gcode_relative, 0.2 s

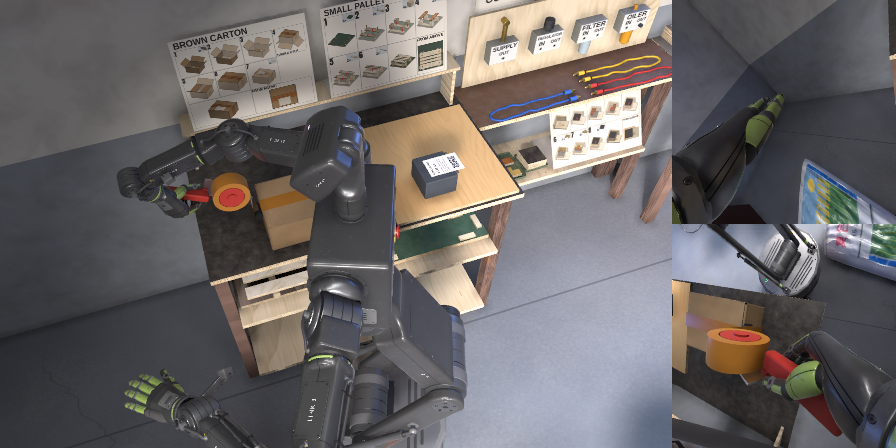R 510 -318 214, -31 -84 -44, -32 53 -79, 9, tips 31 27 125, 21 59 125, 5 44 112, -12 29 86, -18 22 77. L 412 308 201, 19 -9 -98, -88 43 -21, 29, tips 56 -104 74, 27 -143 97, 4 -153 102, -18 -145 97, -40 -124 85. Base. Camera -74 802 1481, 10 -63 -77, -99 -9 -6

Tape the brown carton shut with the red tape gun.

T1 G91 G1 X0.0 Y-1.6 Z-9.7 A0.0 B0.0 C0.0 S0.1
T2 G91 G1 X0.0 Y0.0 Z0.0 A0.0 B0.0 C0.0 S29.2
